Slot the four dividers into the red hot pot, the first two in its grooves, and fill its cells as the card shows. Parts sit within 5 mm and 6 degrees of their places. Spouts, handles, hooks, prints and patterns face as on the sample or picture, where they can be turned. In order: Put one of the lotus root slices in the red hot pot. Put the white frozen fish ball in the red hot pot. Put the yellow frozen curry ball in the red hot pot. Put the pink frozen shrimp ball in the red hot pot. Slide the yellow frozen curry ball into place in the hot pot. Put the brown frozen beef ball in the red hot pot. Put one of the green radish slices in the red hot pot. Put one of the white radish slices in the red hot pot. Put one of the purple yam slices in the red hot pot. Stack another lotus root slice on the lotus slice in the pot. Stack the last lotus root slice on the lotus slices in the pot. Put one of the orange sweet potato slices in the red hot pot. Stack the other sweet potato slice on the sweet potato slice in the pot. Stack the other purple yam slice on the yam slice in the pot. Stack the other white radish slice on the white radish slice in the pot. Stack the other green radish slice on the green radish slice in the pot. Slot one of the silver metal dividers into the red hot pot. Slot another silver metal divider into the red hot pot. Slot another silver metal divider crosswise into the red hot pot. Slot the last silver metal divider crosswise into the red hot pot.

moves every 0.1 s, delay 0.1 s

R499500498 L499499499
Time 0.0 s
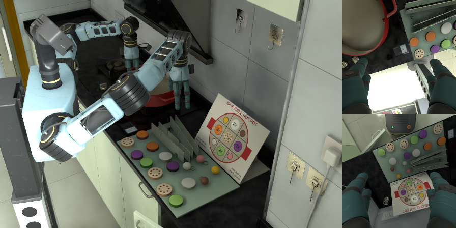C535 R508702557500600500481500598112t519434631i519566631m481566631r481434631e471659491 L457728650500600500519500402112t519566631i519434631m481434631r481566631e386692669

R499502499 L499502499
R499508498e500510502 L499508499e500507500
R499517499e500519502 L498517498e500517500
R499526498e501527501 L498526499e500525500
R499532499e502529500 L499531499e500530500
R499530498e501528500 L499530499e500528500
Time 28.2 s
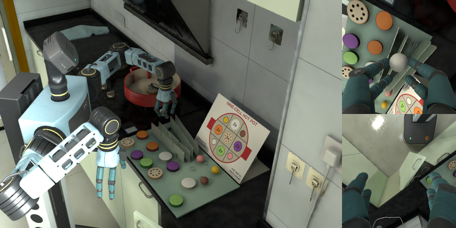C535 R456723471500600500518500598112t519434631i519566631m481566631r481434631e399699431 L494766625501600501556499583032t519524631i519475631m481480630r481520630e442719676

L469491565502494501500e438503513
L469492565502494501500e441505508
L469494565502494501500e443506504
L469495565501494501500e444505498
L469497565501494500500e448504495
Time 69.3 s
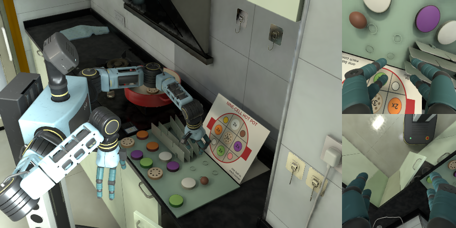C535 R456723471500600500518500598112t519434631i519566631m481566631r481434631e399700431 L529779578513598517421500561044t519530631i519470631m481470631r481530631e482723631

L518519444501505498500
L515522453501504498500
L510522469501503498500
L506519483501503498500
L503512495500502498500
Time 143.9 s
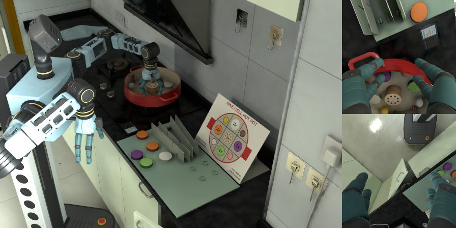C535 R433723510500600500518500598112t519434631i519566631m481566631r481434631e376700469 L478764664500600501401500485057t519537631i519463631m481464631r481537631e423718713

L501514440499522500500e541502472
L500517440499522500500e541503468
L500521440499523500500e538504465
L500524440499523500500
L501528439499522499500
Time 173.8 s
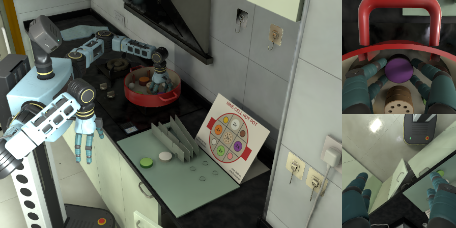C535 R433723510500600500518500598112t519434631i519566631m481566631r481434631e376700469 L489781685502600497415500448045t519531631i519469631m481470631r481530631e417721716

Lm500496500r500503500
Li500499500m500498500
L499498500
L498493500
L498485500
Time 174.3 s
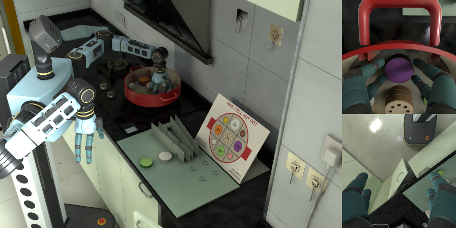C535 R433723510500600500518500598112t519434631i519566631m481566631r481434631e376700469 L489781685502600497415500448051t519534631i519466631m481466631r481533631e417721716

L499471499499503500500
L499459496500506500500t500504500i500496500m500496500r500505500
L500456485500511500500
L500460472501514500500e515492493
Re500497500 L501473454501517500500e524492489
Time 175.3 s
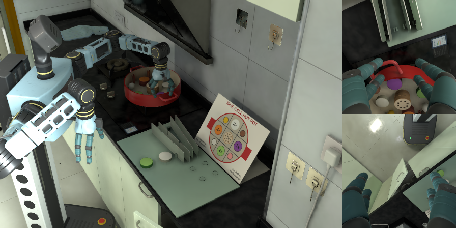C535 R433723510500600500518500598112t519434631i519566631m481566631r481434631e376700469 L491763657501600498402501482059t519538631i519462631m481462631r481538631e430717709

L502505428500523500500
L502506429500523500500e538498459
L502507429500523500500e536498455
L502507429500523500500e534499450
L502508429500523500500e531502446
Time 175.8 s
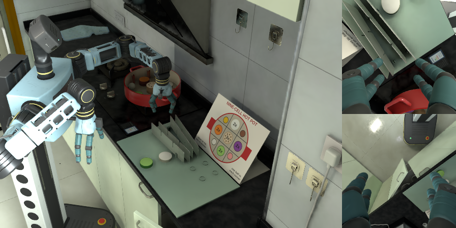C535 R433723510500600500518500598112t519434631i519566631m481566631r481434631e376700469 L492765626501600499401501516059t519538631i519462631m481462631r481538631e448717692

L503509429500523500500e527503443
L503514431500523499500e522505442
L502520435500523499500e517508443
L502533446499523499500e512513449
L501546458499522500500
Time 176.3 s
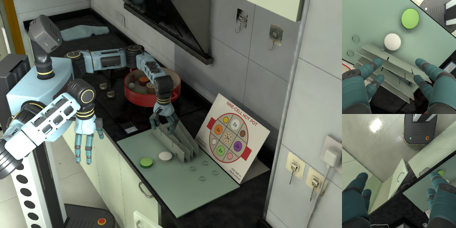C535 R433723510500600500518500598112t519434631i519566631m481566631r481434631e376700469 L494771597500600500412500548059t519538631i519462631m481462631r481538631e459718668

L501555474499519500500
L501555488499515499500
L500544497499510499500
L500531501500506499500
L499517502
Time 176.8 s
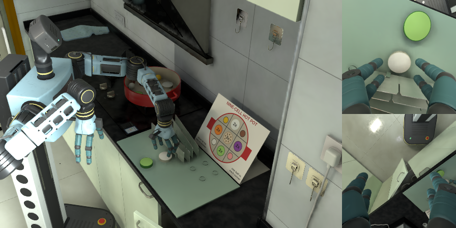C535 R433723510500600500518500598112t519434631i519566631m481566631r481434631e376700469 L494791587500600500426500567059t519538631i519462631m481462631r481538631e461727656

hold
hold
L500500501499500500500
hold
hold
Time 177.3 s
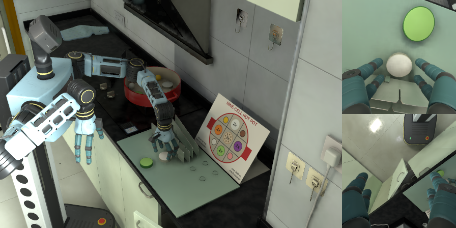C535 R432723510500600500518500598112t519434631i519566631m481566631r481434631e376700469 L494795587500600500427500568059t519538631i519462631m481462631r481538631e460729656

hold
hold
hold
L499499502
L499499503
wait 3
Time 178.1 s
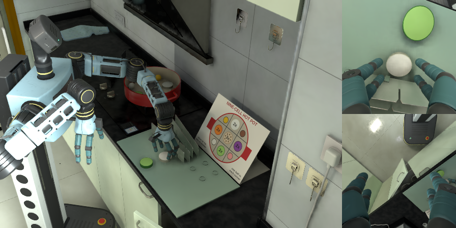C535 R433723510500600500518500598112t519434631i519566631m481566631r481434631e376700469 L494795588500600500427500568059t519538631i519462631m481462631r481538631e460729656

L499506501
L500512502
L500517502
L499517502
L499512501
hold
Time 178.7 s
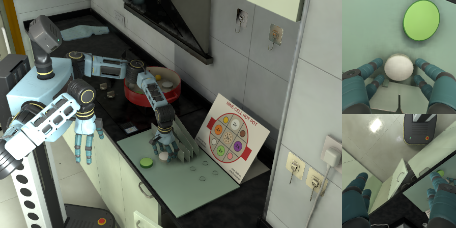C535 R433723510500600500518500598112t519434631i519566631m481566631r481434631e376700469 L495799588500600500427500568059t519538631i519462631m481462631r481538631e460731656

hold
Lt500495500i500505500m500505500r500495500
hold
Lt500495500i500505500m500505500r500495500
Lt500495500i500505500m500505500r500495500
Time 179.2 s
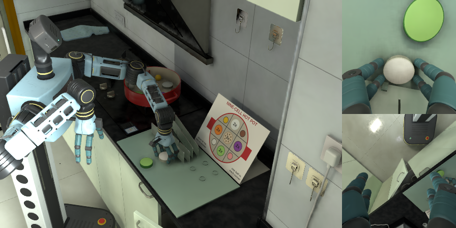C535 R432723510500600500518500598112t519434631i519566631m481566631r481434631e376700469 L495801588500600500427500568053t519534631i519465631m481465631r481535631e460732656

Lt500495500i500505500m500505500r500495500
Lt500495500i500505500m500505500r500495500
Lt500498499i500503499m500504499r500497499
Li500504499
L499498501
L499493501t500498500r500497500
L499486501i500503500e502492499
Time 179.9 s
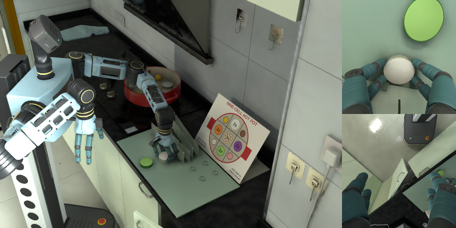C535 R433723510500600500518500598112t519434631i519566631m481566631r481434631e376700469 L495801588500600500427500568045t519531630i519469631m481469631r481532631e460732656

L499472502e503484501
L499459505500501500500
L498449514500502500500
L498446527500503500500
L497452542500504500500
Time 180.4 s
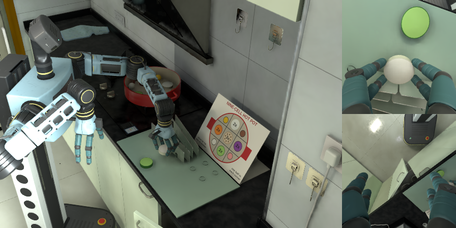C535 R433723510500600500518500598112t519434631i519566631m481566631r481434631e376700469 L494789589500600500428500569046t519531631i519469631m481469631r481532631e461726658

L497461555
L496472563501503501500e485488553
L496478567501504501500e480490553
L495483568501504501500e476492552
L495484569501504500500e473494549
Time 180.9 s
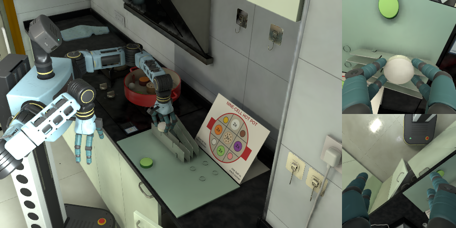C535 R433723510500600500518500598112t519434631i519566631m481566631r481434631e376700469 L493773611501600499431501573046t519531631i519469631m481469631r481532631e456719678

L495485569501504501500e469496548
L495485569501504501500e467498544
L495487569501504501500e465498540
L495489570501504500500e464498536
L496491570500504500500
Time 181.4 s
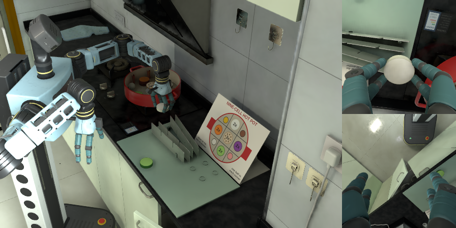C535 R433723510500600500518500598112t519434631i519566631m481566631r481434631e376700469 L491766640500600499436501577046t519531631i519469631m481469631r481532631e442717699

L495493570500504501500
L495495570501504501500
L495497570501504500500
L495499570501504500500
L495500571501504500500
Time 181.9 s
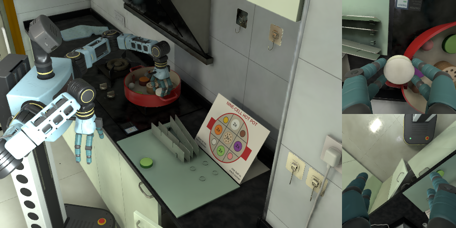C535 R433723510500600500518500598112t519434631i519566631m481566631r481434631e376700469 L490764666500600499440501580046t519531631i519469631m481469631r481532631e426718711

L495500570
L496501570501503500500
L501504569501503500500
L507509566501504500500
L515516556
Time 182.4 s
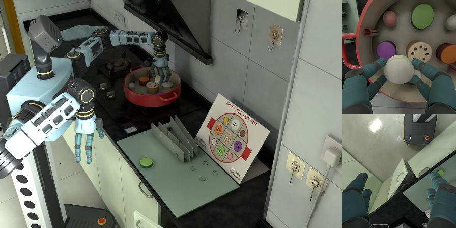C535 R433723510500600500518500598112t519434631i519566631m481566631r481434631e376700469 L488764698500600499445501583046t519531631i519469631m481469631r481532631e414718717

L521521544501502500500
L521520529
L516515517502501499500
L509508508502501499500
hold
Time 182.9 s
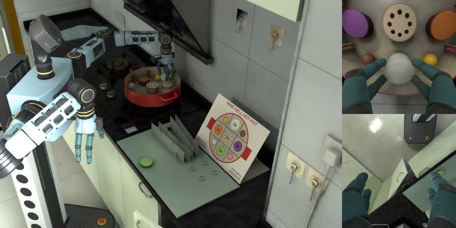C535 R433723510500600500518500598112t519434631i519566631m481566631r481434631e376700469 L496771716499600499448501585046t519531631i519469631m481469631r481532631e419719715

hold
hold
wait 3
L499499499
L499499498
hold
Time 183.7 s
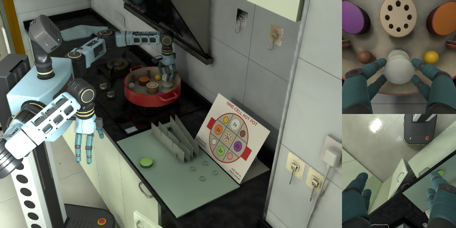C535 R433723510500600500518500598112t519434631i519566631m481566631r481434631e376700469 L497772717500600500448500585046t519531631i519469631m481469631r481532631e420720714

hold
hold
L499504499
L499510499
L499517498
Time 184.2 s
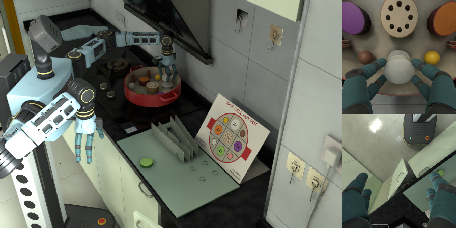C535 R433723510500600500518500598112t519434631i519566631m481566631r481434631e376700469 L497773717500600500448500585046t519531631i519469631m481469631r481532631e420720714

L499520498
L499519499
L499514499t500499500i500502500m500502500
L498508500i500501500m500501500r500499500
Lt500501500i500499500m500499500r500501500
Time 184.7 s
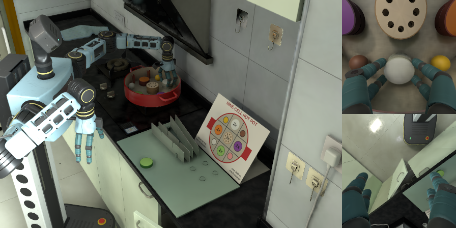C535 R433723510500600500518500598112t519434631i519566631m481566631r481434631e376700469 L497781716500600500448500585046t519531631i519469631m481468631r481532631e420721714

Lt500503500i500497500m500497500r500503500
Lt500505500i500495500m500495500r500505500
Li500496500m500496500
Li500497500r500502500
Lm500499500
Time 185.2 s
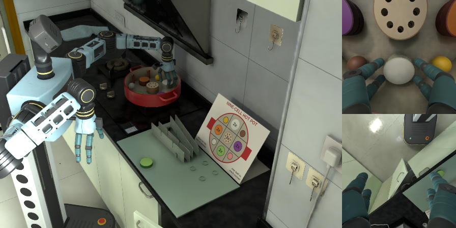C535 R433723510500600500518500598112t519434631i519566631m481566631r481434631e376700469 L497781717500600500448500585056t519536631i519464631m481464631r481536631e420721714

L499498499
L499494499
L499487499
L495479497
L489473492
L480468481
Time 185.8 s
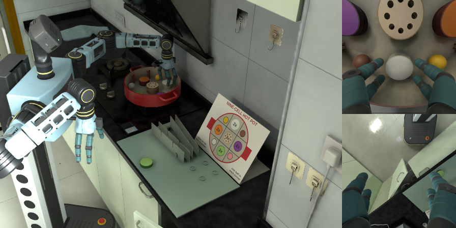C535 R433723510500600500518500598112t519434631i519566631m481566631r481434631e376700469 L497778716500600500448500585056t519536631i519464631m481464631r481536631e420720714

L474465470t500501500
L473469456
L476475446
L482485438499500501500
L487492434
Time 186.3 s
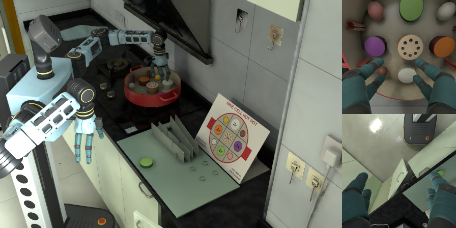C535 R432723510500600500518500598112t519434631i519566631m481566631r481434631e376700469 L487765700501600501448500585057t519537631i519464631m481464631r481536631e413719717

L490497432
Re499500500 L491499431e522497492
L491500431
L491500431
L491502431
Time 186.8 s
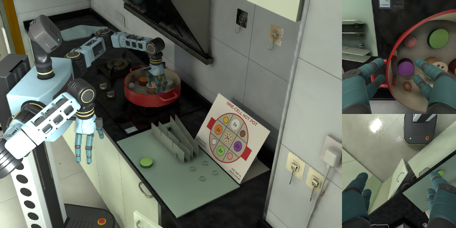C535 R433723510500600500518500598112t519434631i519566631m481566631r481434631e376700469 L483763672500600501448499585057t519537631i519464631m481464631r481536631e419718715

L491505431
L491509431
L491512432
L491514433
L492517433e538501464
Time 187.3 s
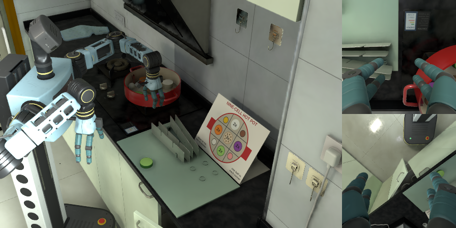C535 R433723510500600500518500598112t519434631i519566631m481566631r481434631e376700469 L481766646500600501448499585057t519537631i519464631m481464631r481536631e434718706

L492519434
L492521434
L491522435
L491523435
L491523435
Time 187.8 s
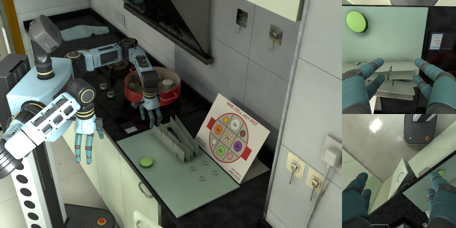C535 R433723510500600500518500598112t519434631i519566631m481566631r481434631e376700469 L478775616500600501448499585057t519537631i519464631m481464631r481536631e450719689

L491524435e522510446
L491525436e518509444
L492526438
L492528445
L493529454
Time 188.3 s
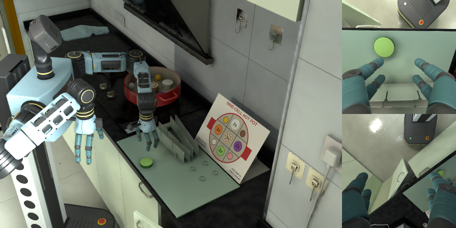C535 R433723510500600500518500598112t519434631i519566631m481566631r481434631e376700469 L475784591499600501448499585057t519537631i519464631m481464631r481536631e460723665

L495526469
L497521483
L498513494
hold
L499501501499500499500
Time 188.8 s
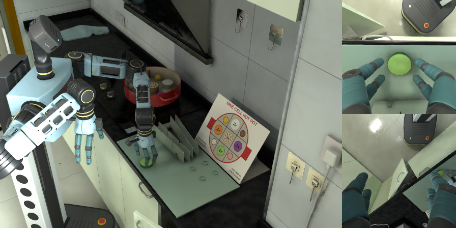C535 R433723510500600500518500598112t519434631i519566631m481566631r481434631e376700469 L474794578499600501448499585057t519537631i519464631m481464631r481536631e461729653

hold
hold
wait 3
L500500502
hold
hold
